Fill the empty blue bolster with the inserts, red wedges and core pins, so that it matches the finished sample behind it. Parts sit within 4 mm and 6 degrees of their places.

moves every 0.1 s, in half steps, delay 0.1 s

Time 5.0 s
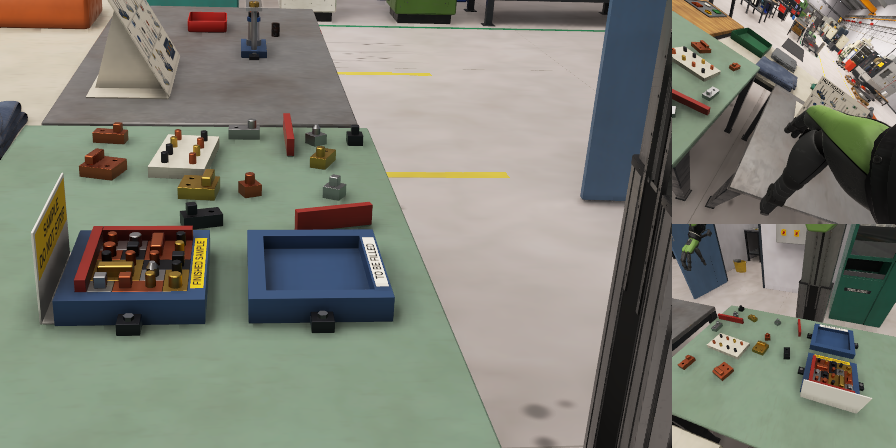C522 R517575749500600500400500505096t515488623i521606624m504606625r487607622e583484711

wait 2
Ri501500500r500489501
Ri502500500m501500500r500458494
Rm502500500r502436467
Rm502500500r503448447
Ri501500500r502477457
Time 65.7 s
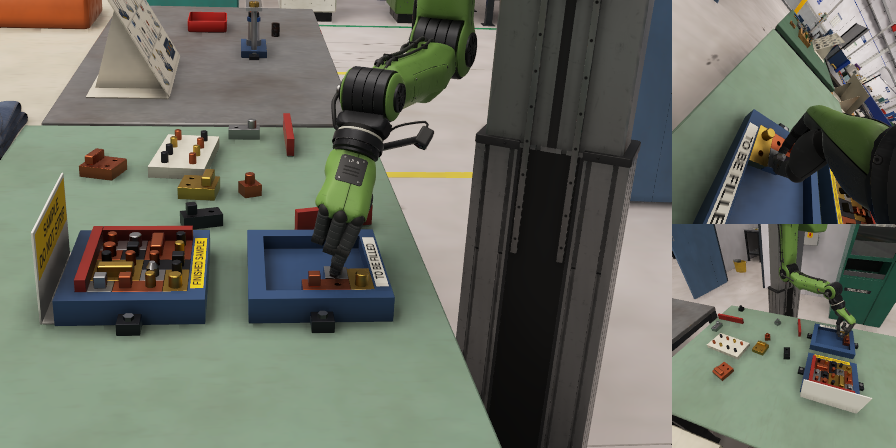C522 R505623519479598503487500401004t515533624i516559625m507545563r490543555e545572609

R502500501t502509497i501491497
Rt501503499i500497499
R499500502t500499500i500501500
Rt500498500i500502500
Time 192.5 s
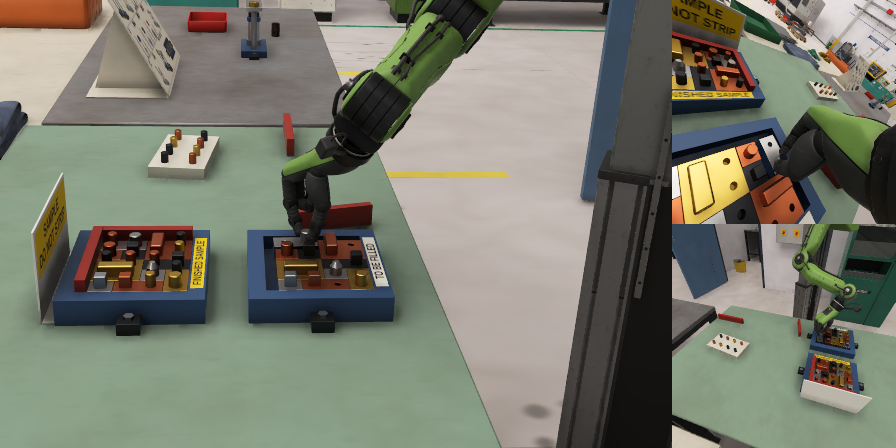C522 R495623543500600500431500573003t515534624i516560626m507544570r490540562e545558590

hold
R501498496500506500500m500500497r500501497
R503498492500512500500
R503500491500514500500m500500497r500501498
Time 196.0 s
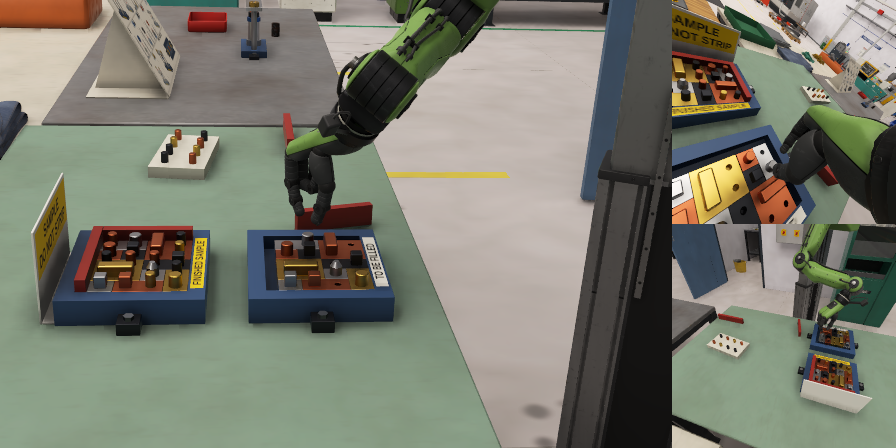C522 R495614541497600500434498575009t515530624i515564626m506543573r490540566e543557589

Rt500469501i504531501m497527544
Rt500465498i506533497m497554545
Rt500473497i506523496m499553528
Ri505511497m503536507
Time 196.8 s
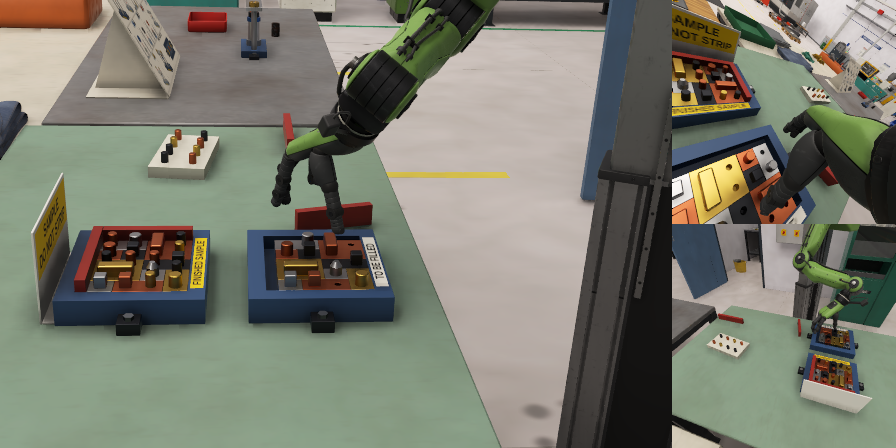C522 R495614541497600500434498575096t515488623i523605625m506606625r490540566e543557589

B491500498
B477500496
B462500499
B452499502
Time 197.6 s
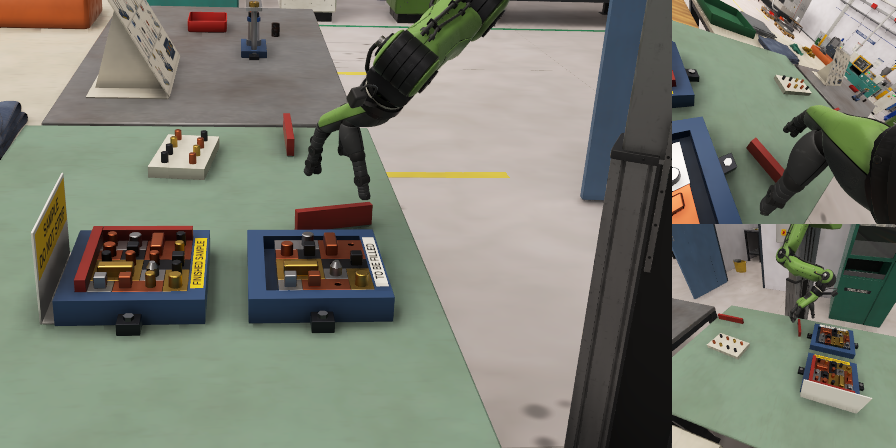C522 R507614574497600500437498578096t515488623i524605624m506606625r490540566e555557617

B486498501
hold
hold
hold
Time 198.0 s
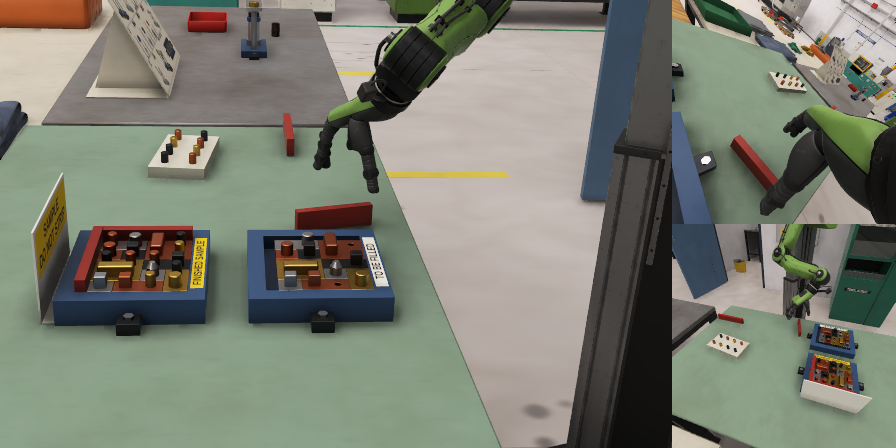C522 R509614578497600500437498578096t515488623i524605624m506606625r490540566e559557624

hold
hold
hold
hold
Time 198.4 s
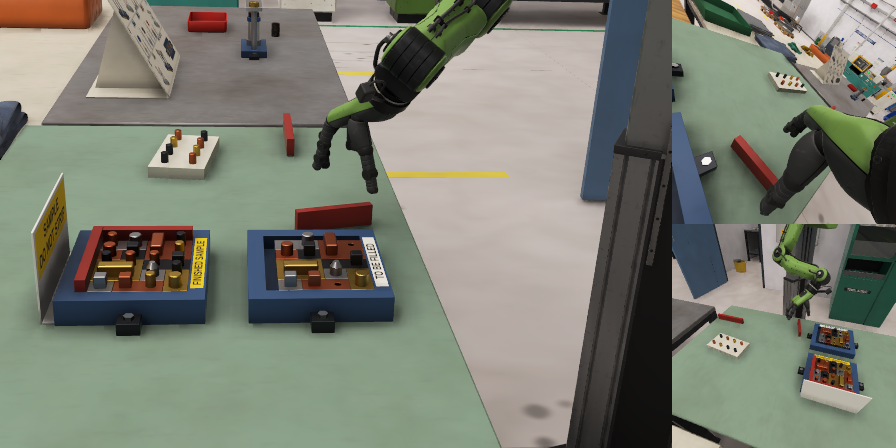C522 R509614579497600500437498578096t515488623i524605624m506606625r490540566e559557624

hold
hold
R497500497500512500500t500507501i500497501m500497500 B500500500
R490502492500524500500t500516502i500489501m500489500
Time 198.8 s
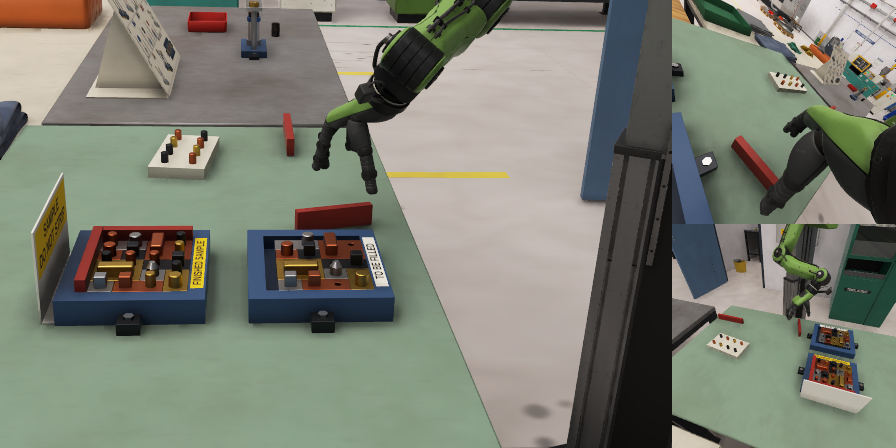C522 R508614578497600501438498579096t515488623i524605624m506606625r490540566e559557625

R486506484502532501500t500516501i500488501m500488500
R485510484502534501500t500513500i500490499m500488500
R488516487500530500500t500511500i500491499m500488500
R494520494500522500500t500514500i500489500m500488500
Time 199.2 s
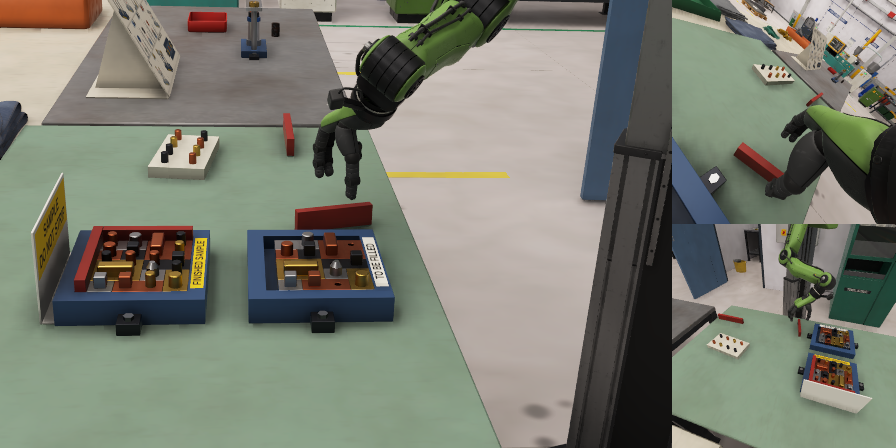C522 R505616575497600502459497591071t515506624i523591625m506593625r490540566e557559615

R498516499500512500500t500515500i500487500m500488500
R500510500500506500500i500488500m500488500
Rt500502500i500489500m500489500
R500502500t500501500i500495500m500495500
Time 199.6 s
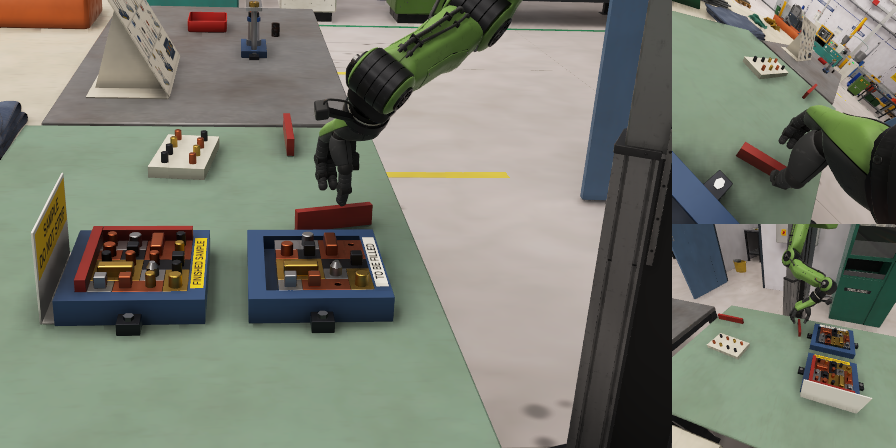C522 R505620575498600502467497594041t515521624i523576625m506577625r490540566e557559609

Rt500498500i501500500m501500500
Rt500505499i500499499m500499499r500501499
Rt500502500i500498500m500498500r500501500
Rt500503500
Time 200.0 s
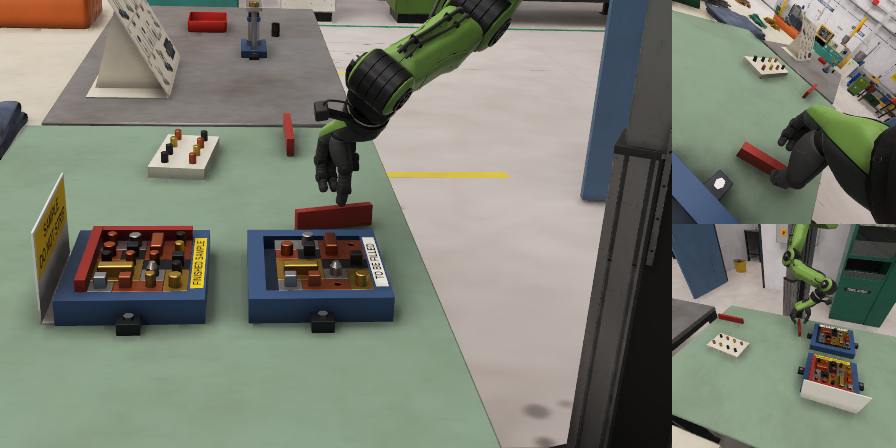C522 R505620575498600502467497594036t515522624i524573625m506574625r490540565e557559609

Rt501506499i500496500m500496500r500500498
Rt500499500i500500501m500499500r500499501
Ri500501500
hold
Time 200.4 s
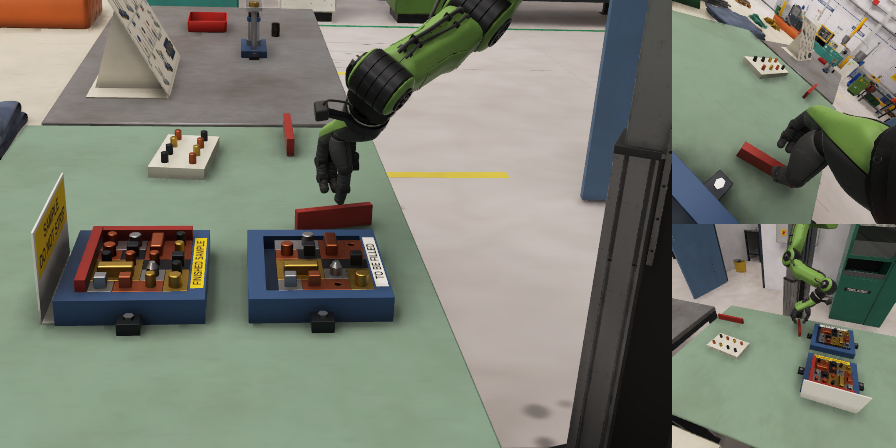C522 R505620575498600502467497594031t515525624i524570626m506571625r490540565e557559609

hold
hold
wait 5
R501510498498500499500t500505500i500495500m500495500
R501522498
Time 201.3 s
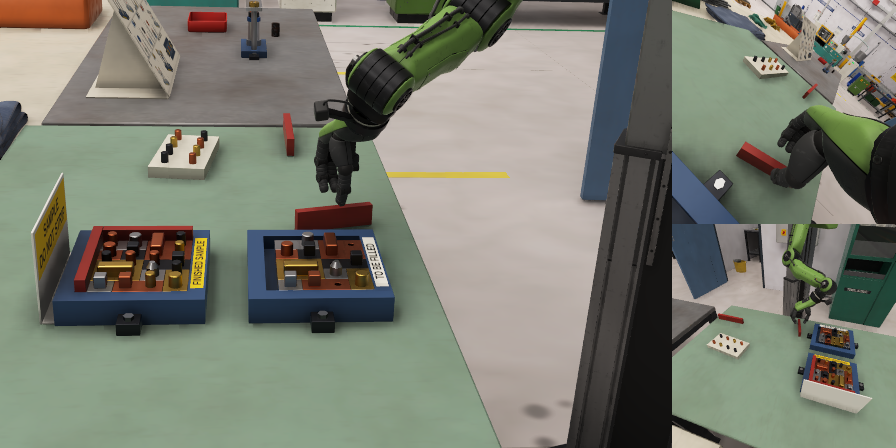C522 R505620575498600502467497594034t515522624i524572625m506571625r490540566e557559609

R500526500498502499500
R500522500498502499500t500504500i500495500m500495500
R498516499498500499500t500504500i500495500
R500510500i500495500m500495500
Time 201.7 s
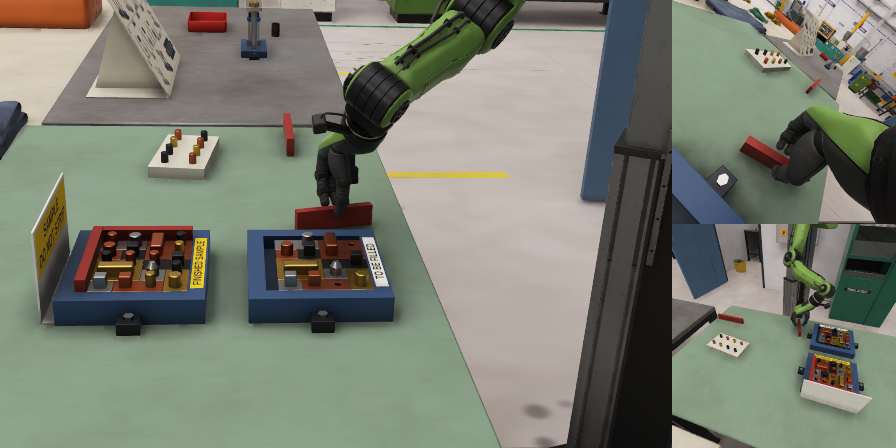C522 R505625575499600501467499595022t515528624i524565625m506565625r490540566e558560608

R501506498t500504500i500495500m500495500
Rt500504500i500495500m500495500
R500500500t500504500i500495500m500495500
Rt500504500i500495500m500501500
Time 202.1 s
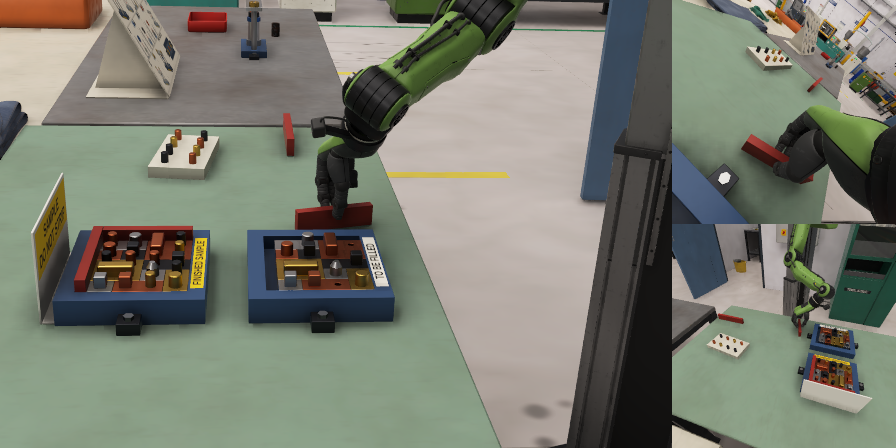C522 R505626575499600500467500594012t515532624i524559626m506559625r490540566e558560607

Rt500505499i499498499m500498499r500501499
Rt501514495i499494497m499493497r500500498
Rt502522491i498489495m499488494r500500497
Rt503523490i498487495m499488494r500500497
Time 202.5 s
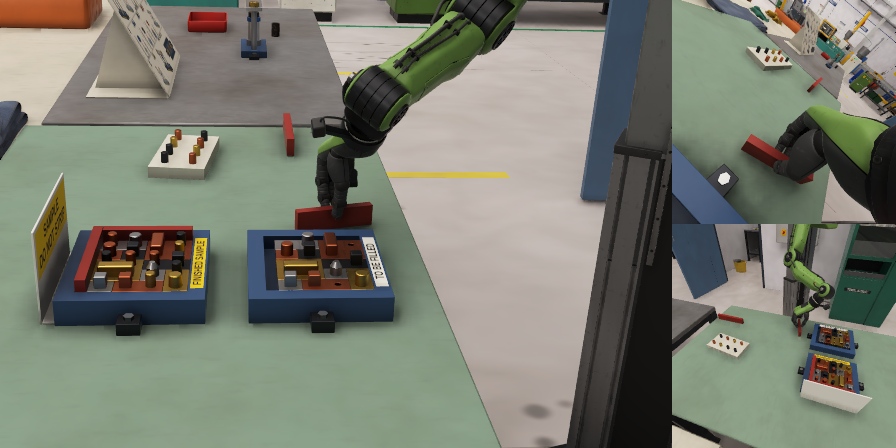C522 R505626575499600500467500594009t515534624i524558625m506559625r490540565e558560607

Rt503523491i497487495m500487494r500500497
Rr500500497
Rr500500497
Rr500500497
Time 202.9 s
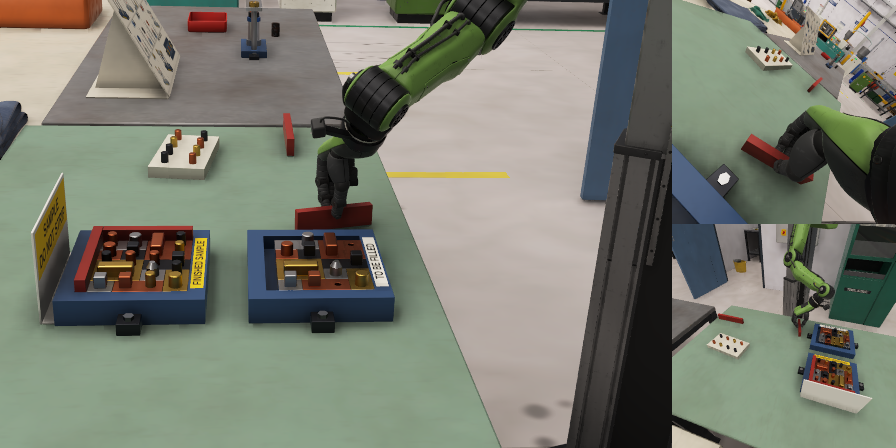C522 R505626575499600500467500594008t515535624i523558625m507558625r490540561e558560607

hold
Rr500501497
R501496498
R501482498500496500500
R501466498502490501500m498488494r500501499
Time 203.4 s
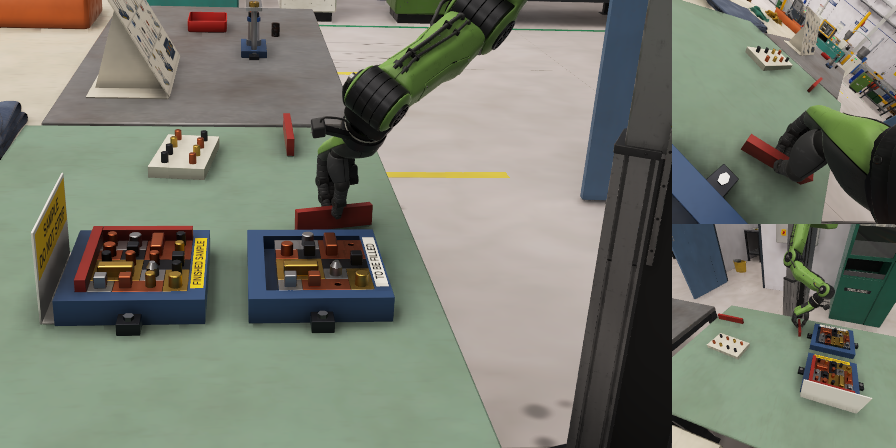C522 R505626575499600500467500594008t516535624i523558625m507558625r490541557e558560607

R500450500501486503500
R502438501503484503500
R504440499503484503500t502524490r500501499
R503452499501486503500
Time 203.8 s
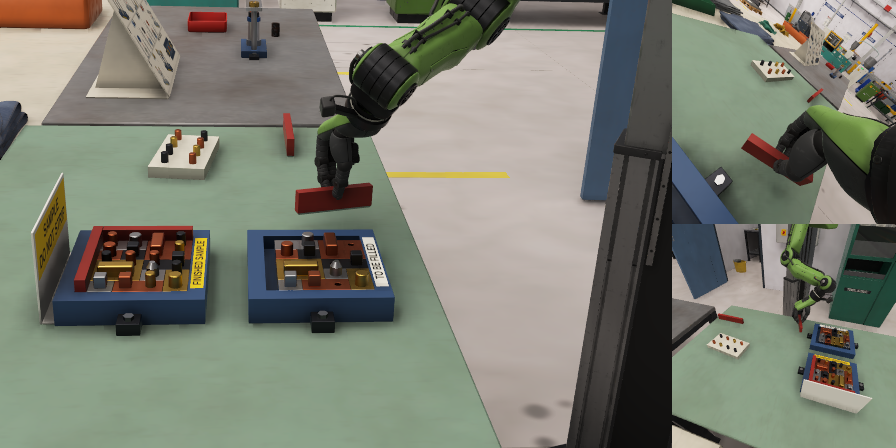C522 R505617575498600501458498591008t516535624i523558625m506558625r490542556e557559613

R501468498501490503500
R500480500502494501500
R502490501500496500500
R503496499
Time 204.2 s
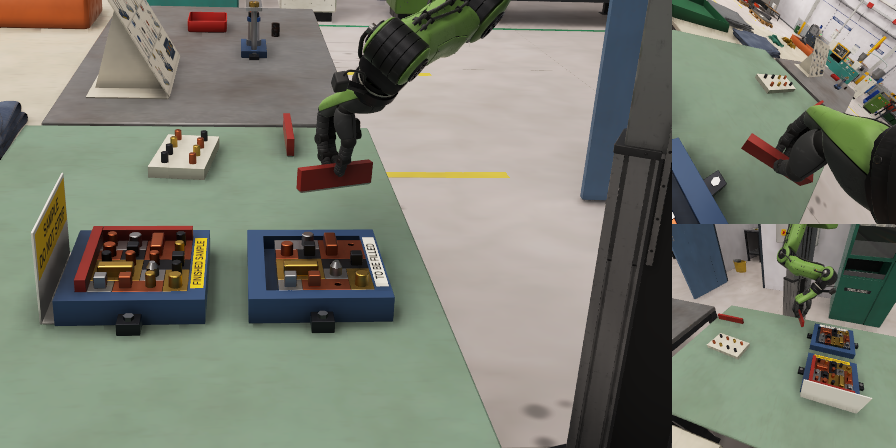C522 R505609575496600502451496587008t516535624i523558625m506558625r490543556e555557616

hold
hold
B500500501
B500500511
B500500526
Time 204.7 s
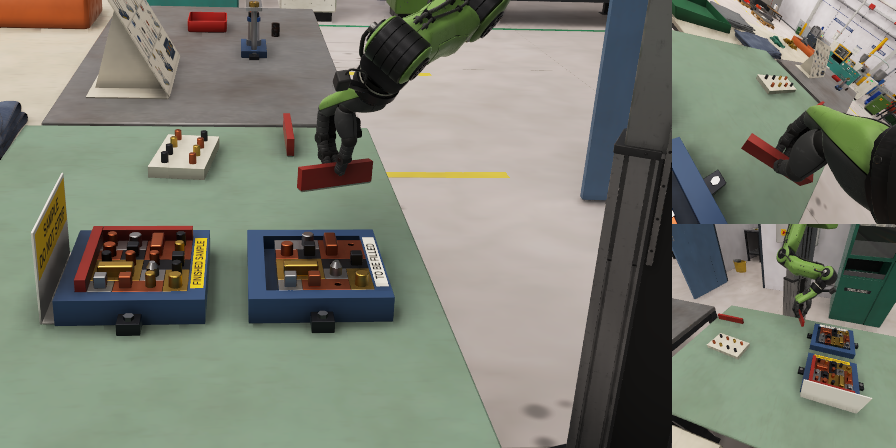C522 R505609575496600502450496587008t515535624i523558625m506558625r490543555e555557617

R501496496 B500500536
B500500533
B500500519
hold
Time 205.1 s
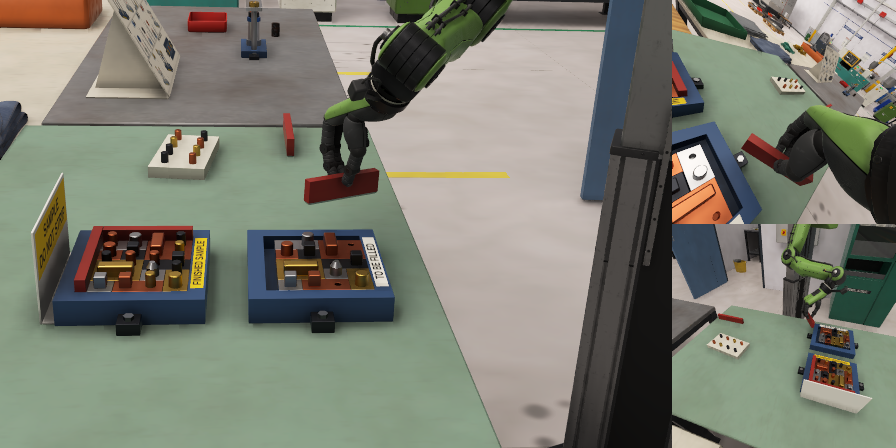C522 R508609562495600502443496582008t516535624i523558625m506558625r490543555e554557608

hold
hold
R502498501
hold
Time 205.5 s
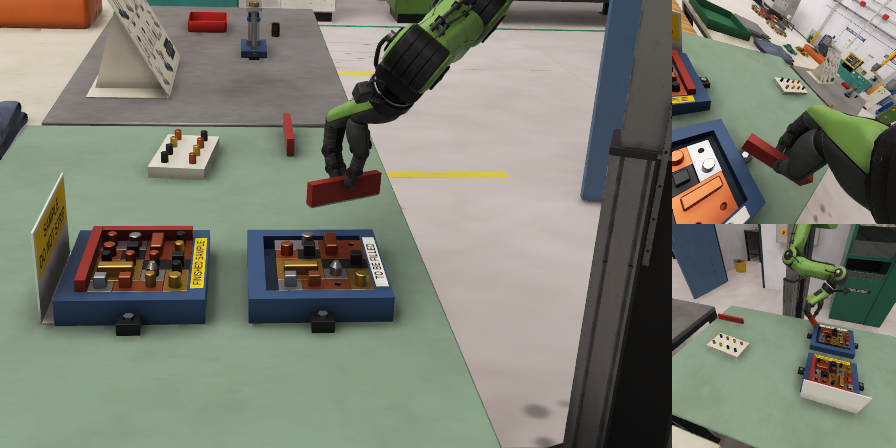C522 R508609561496600501442496581008t516535624i523558625m506558625r490543555e554557607

hold
Rt501523490
hold
hold
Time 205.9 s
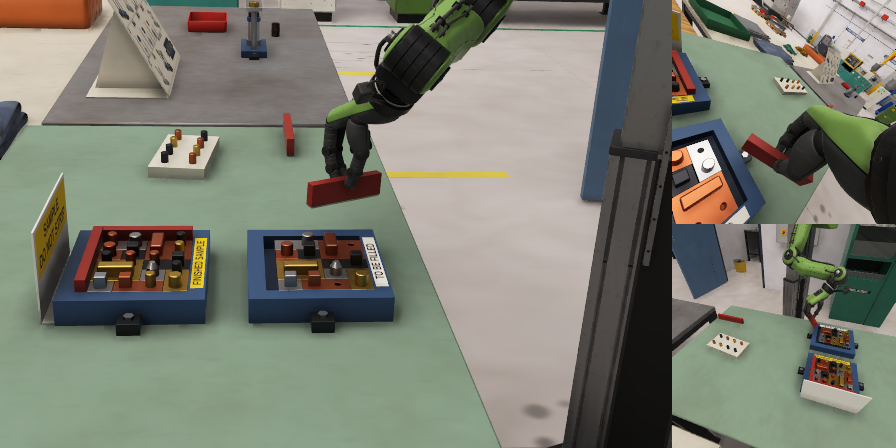C522 R508609561495600502442496581008t515535624i523558625m506558625r490543555e554557608

R495496490500510500500
R487496478500522500500
R476498466498530499500
R467498461498534499500
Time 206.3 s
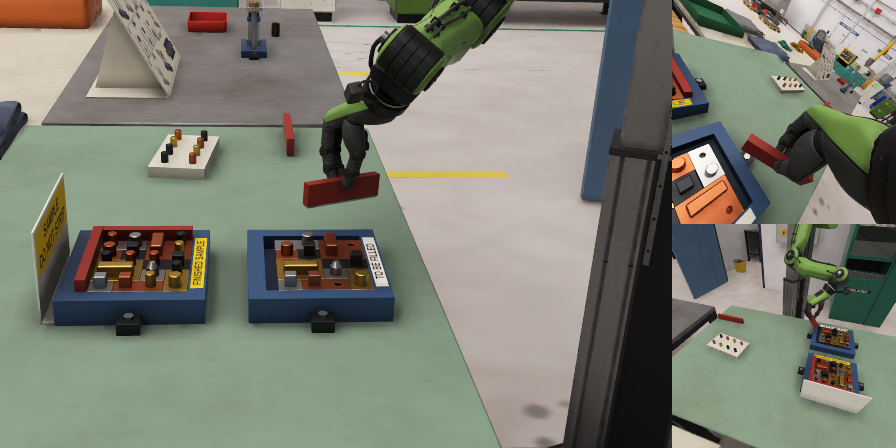C522 R506609559496600502449496586008t515535624i523558625m506558625r490543555e554557603

R467496461498534499500
R475498463499534497500
R483504470499532497500
R489510477498528499500
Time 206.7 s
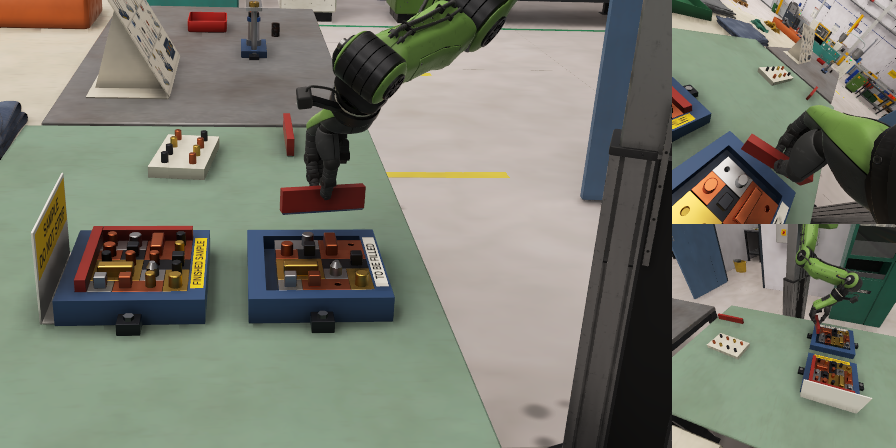C522 R500610552497600501469498595008t515535624i523558625m506558625r490543555e550554585

R495518485498520499500
R496522492498512499500
R497520497498506499500
R501512498
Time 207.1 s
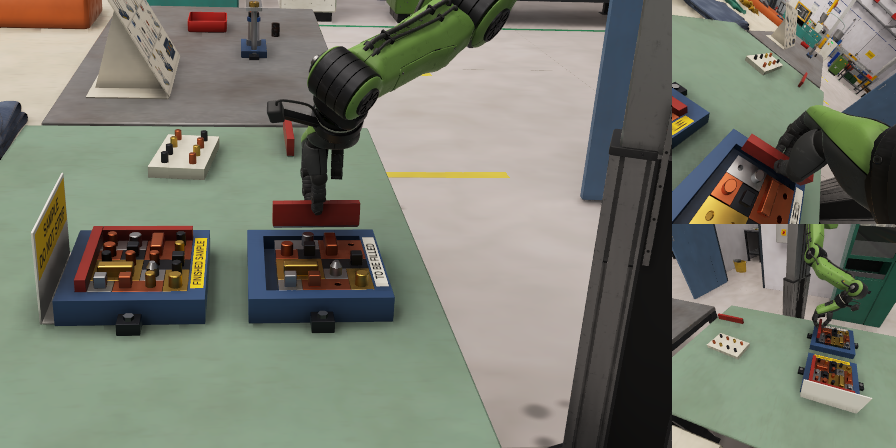C522 R498614547499600501489499599008t515535624i523558625m506558625r490543555e549550575

R503504499499502502500
hold
R500496500500500500500
hold
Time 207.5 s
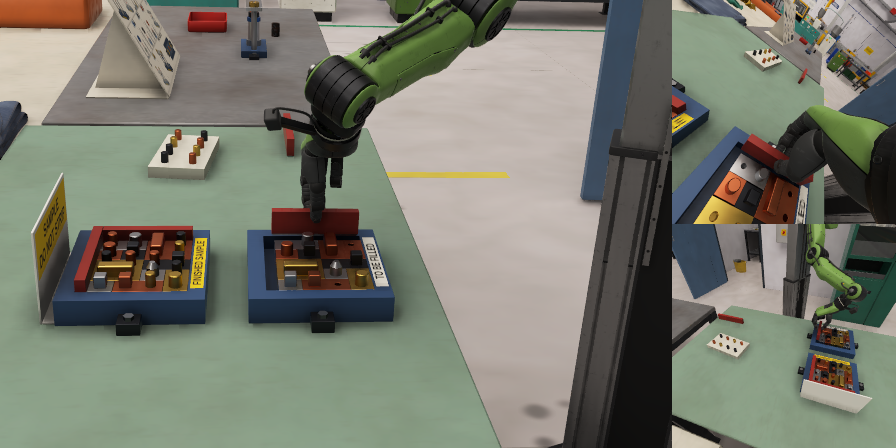C522 R498616547499600500490500600008t515535624i523558625m506558625r490543555e549550574

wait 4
R503496499
hold
hold
R502496501
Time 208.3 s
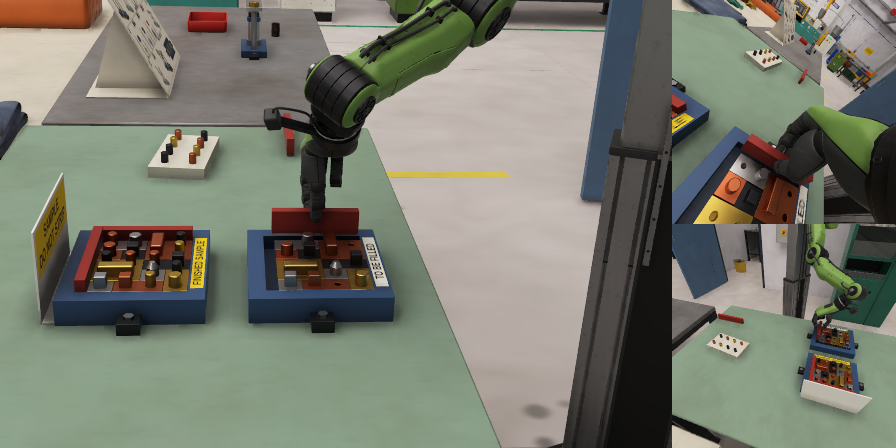C522 R498616547499600500490500600008t515535624i523558625m506558625r490543555e549550574

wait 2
R500500500
R500506500500502500500t501523491i499488496m499487494
R500508500
R501506498
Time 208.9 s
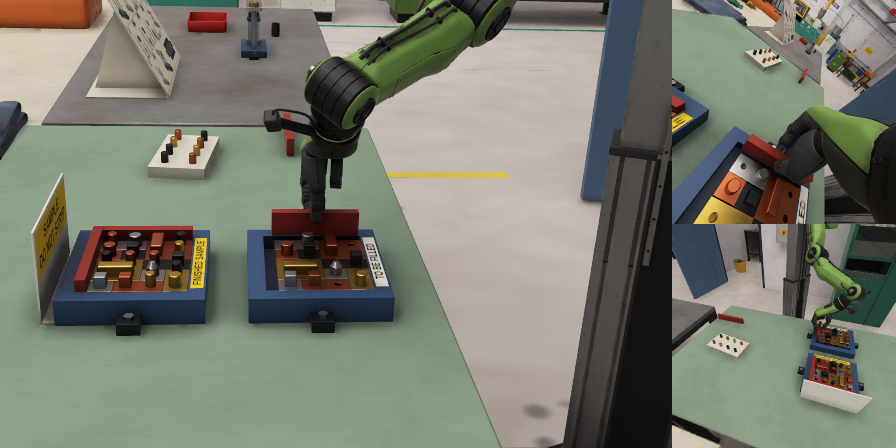C522 R498617547499600500490500600008t515535624i523558625m506558625r490543555e549550574

R503504499498500499500
R502504501
hold
hold
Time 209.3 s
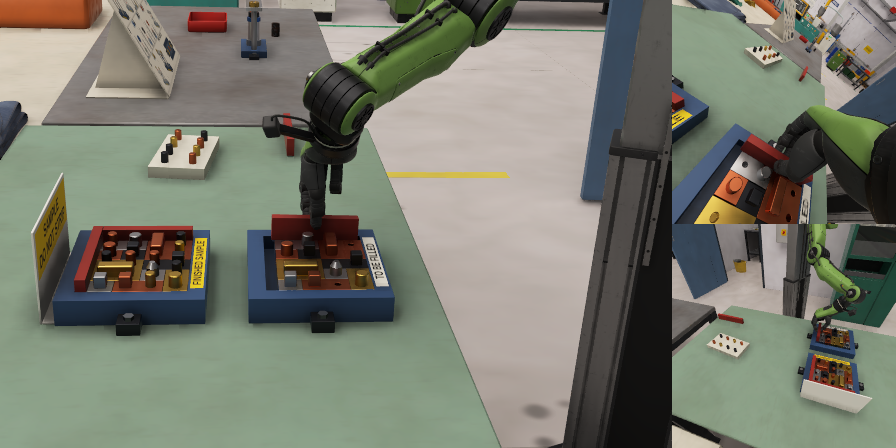C522 R498619547500600500491500600008t515534624i524557625m507558625r490543555e549550573

hold
hold
hold
R503502499
R503506499
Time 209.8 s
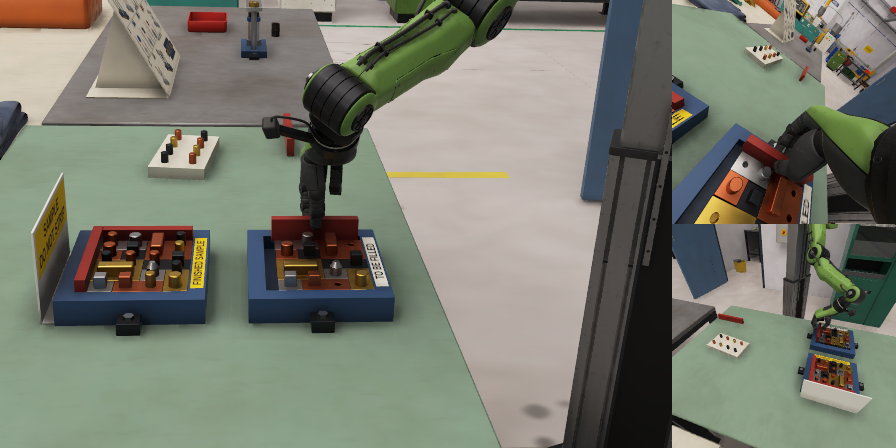C522 R498619547500600500491500600008t515534624i524557625m507557625r490543555e549550573

R504506499
R506506500
R506504500
R504502499t502523491m499487493
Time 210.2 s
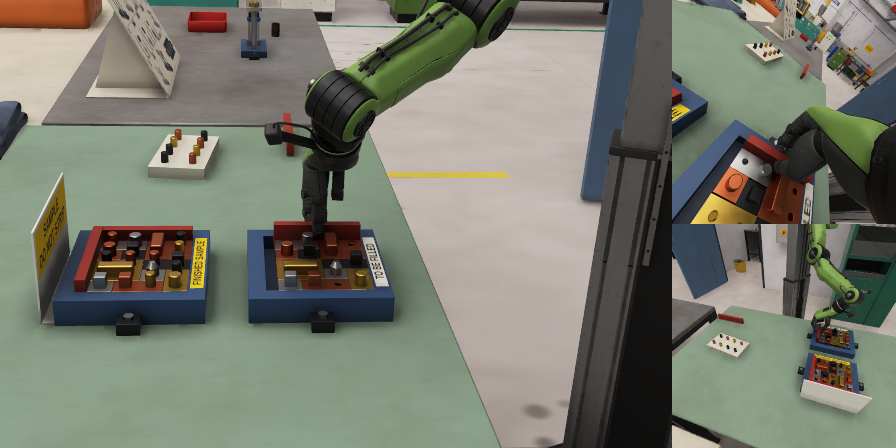C522 R499621547500600499491501600008t515534624i524557625m507558625r490543555e550550572

hold
hold
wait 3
R503500499t501512496i498494498m499493497
R500500500t500501500i500499500m500499500
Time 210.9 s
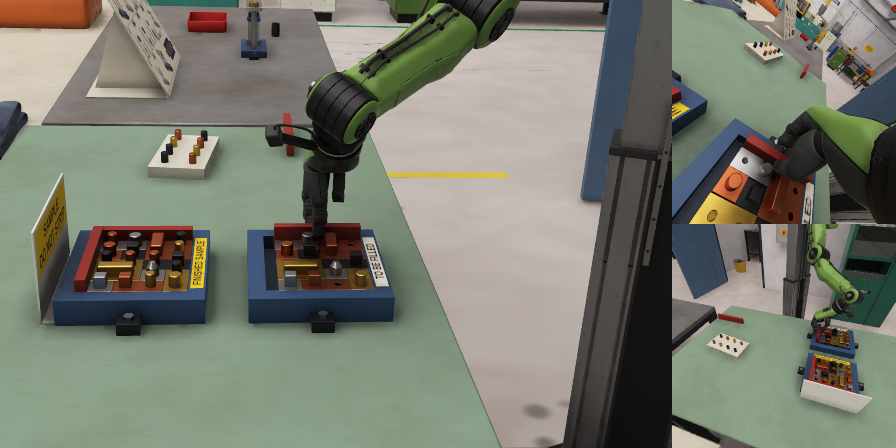C522 R499622547500600499491501600008t516534624i525557625m507557625r490543555e550550572

Rt500499500i500501500m500502500
R501496498499500502500t500498500i500503500m500503500
Rt500497499i500504499m500504499
R500498500i500503500
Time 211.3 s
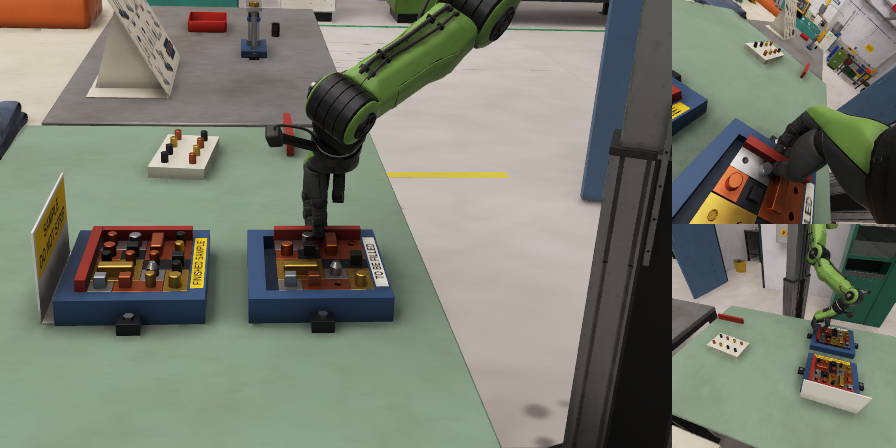C522 R499622547499600499491501600013t516532624i525559626m507560626r490543555e550550572

R500488500502498501500
R500476500t500498500
R502470501502496501500t500500501i500501500m500501501r500499503
R502470501502496501500t499501501r500499505
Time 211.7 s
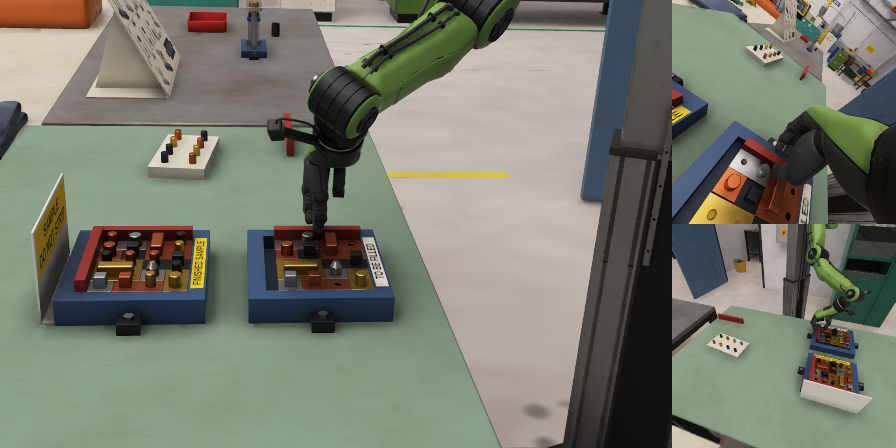C522 R499619547499600499490500600018t516529624i525562626m507562625r490543555e550551574

R502478501i499501499m499501500r500499505
R500486500500498500500i499500500r500499506
Rr500499505
Rr500499504
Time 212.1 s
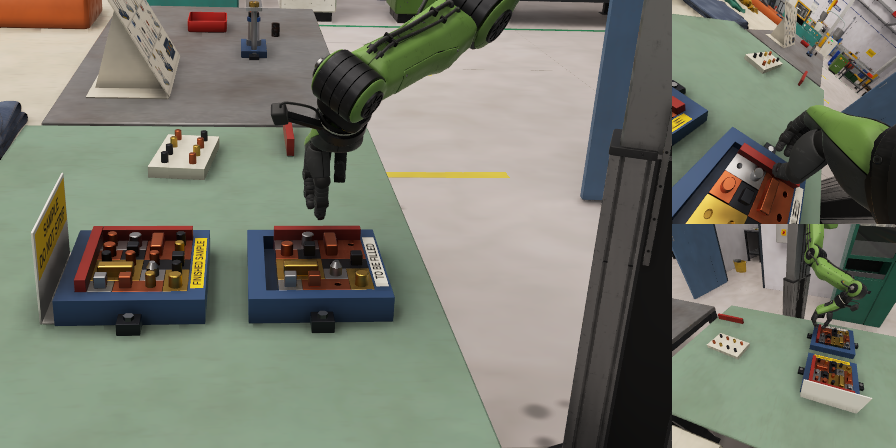C522 R499614547498600500488499599018t515530624i524563625m506563625r490541561e550551576

hold
R500500500500500500500r500500501
Rr500500501
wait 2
B500500495
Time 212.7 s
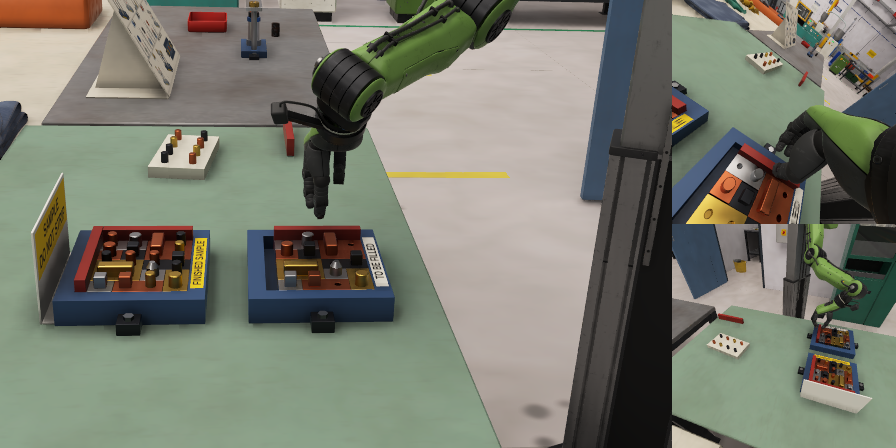C522 R499614547498600501488499599018t515530624i524563626m506563625r490540566e550551576

B500500481
B500500462
B500500449
R499500504 B500500445
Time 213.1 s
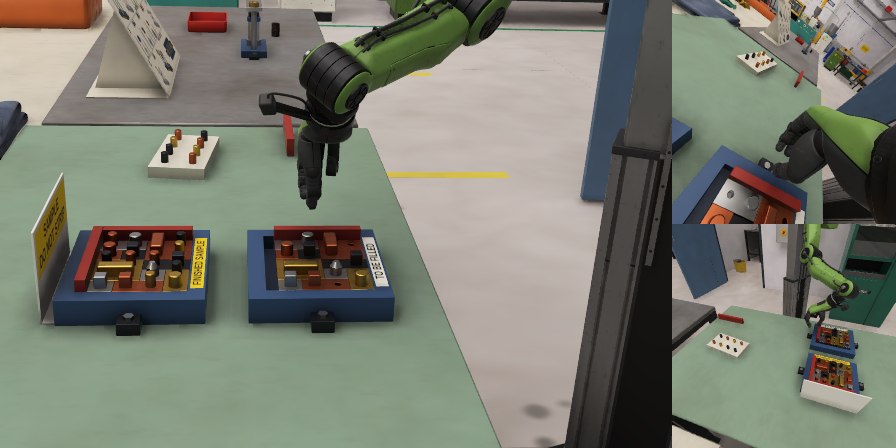C522 R495614559498600501495499600018t515530624i524563626m506563625r490540566e549551582

B500500452
B500500468
hold
R504498495
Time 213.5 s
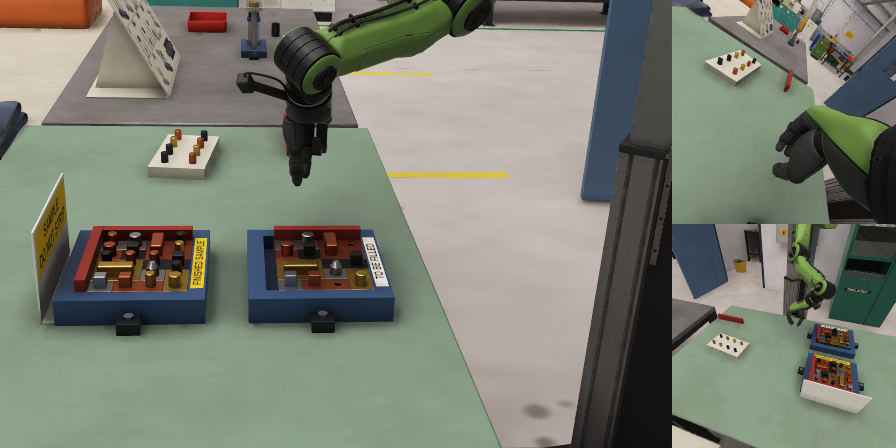C522 R491614579499600501508499600018t515530624i524563626m506563625r490540566e547551596

hold
hold
R499500502
hold
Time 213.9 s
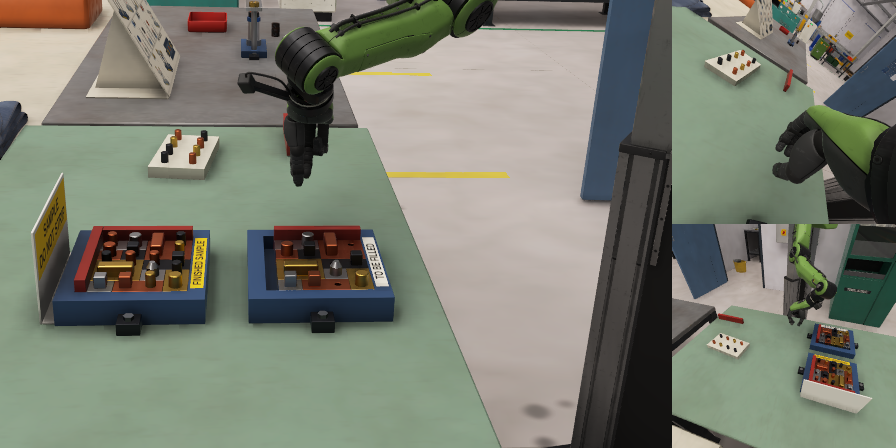C522 R491614577498600501507499600018t515530624i524563626m506563625r490540566e547551596

hold
R499500502i500501500
R496500522504496499500t500492500i500509500m500508500
R488502545506490500500
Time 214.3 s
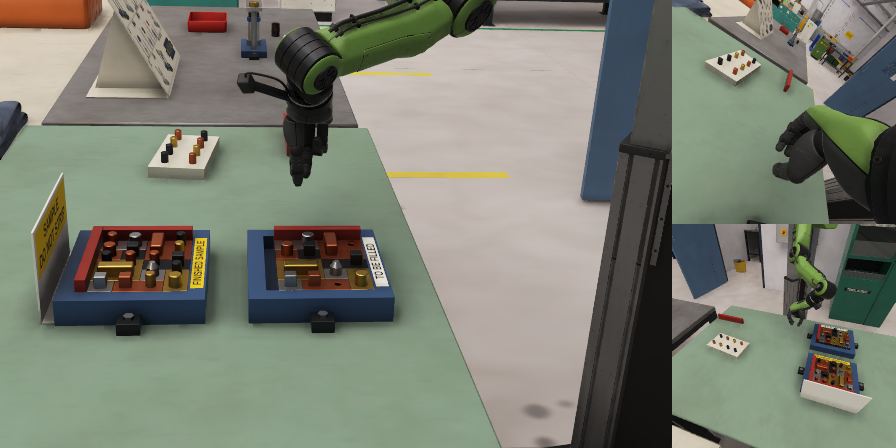C522 R491614578498600501507499600018t515530624i524563626m506564625r490540566e547551596

R464502559504482508500
R440502566500476513500
R431500568501474515500
R430498570503472516500
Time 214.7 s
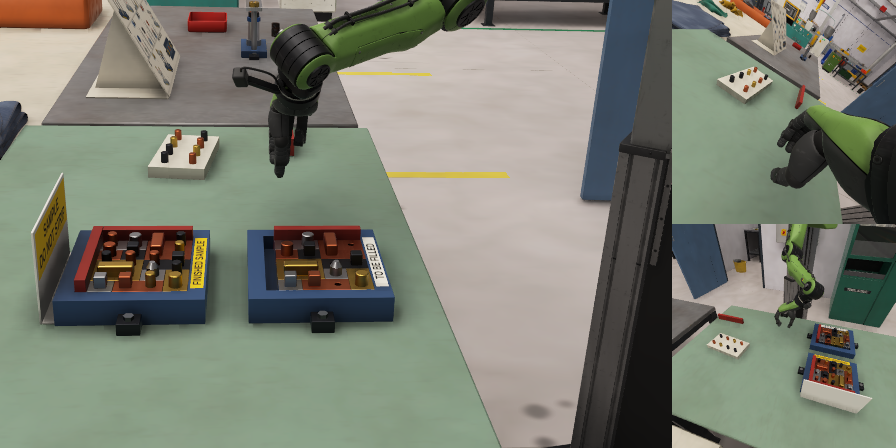C522 R481615591492600503493497600034t515523624i524572626m506571625r490540566e546551606

R434498576505468517500
R443500581507464515500
R447500587509460516500
R449500588512458515500
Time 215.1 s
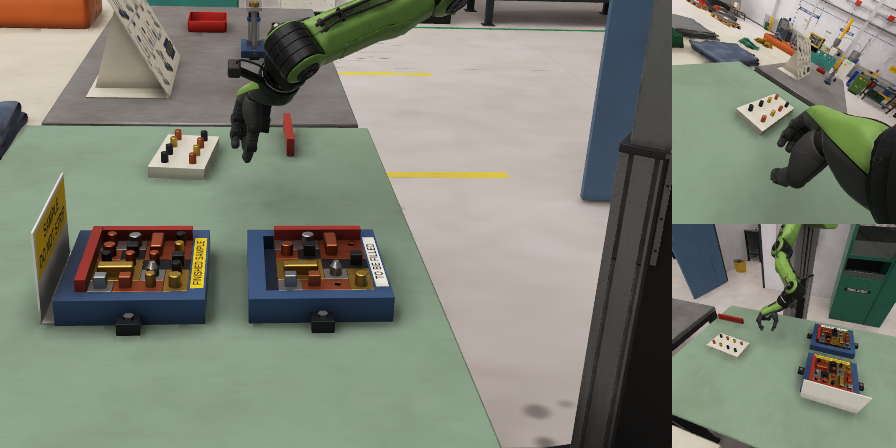C522 R467615608480598504468490594034t515523624i524572626m506571625r490540566e544548620

R455500590512454515500
R460500592512450513500
R471498587512448509500
R480498584511450506500
